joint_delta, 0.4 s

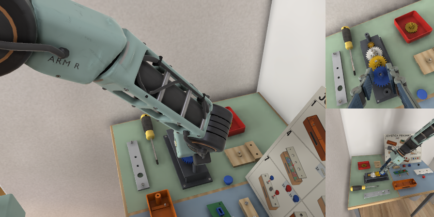R joints 0 34 8 109 50 40 63, 513 220 88, 6 58 -81, 99 -11 0, 32. Torso joints 319. Base. Camera 362 -263 652, 14 76 -64, 97 -24 -7

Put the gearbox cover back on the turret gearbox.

R493464497514490516521518
